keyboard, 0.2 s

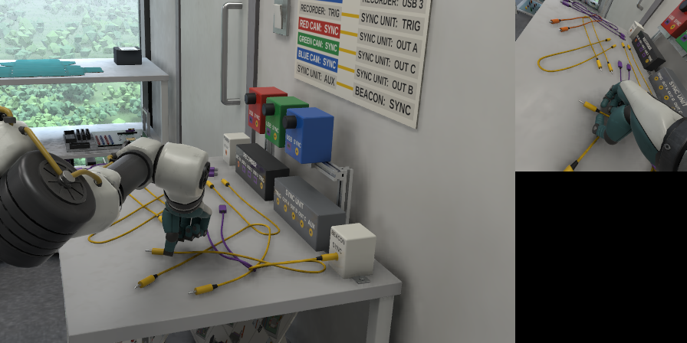R -138 483 987, -15 99 1, 9 0 100, 7, tips 18 32 106, 18 63 108, 6 44 74, -10 41 66, -22 39 59. Base. Camera 494, 1 31 95, 100 -3 0

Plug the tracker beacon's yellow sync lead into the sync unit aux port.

> a1 f9 w1 x1
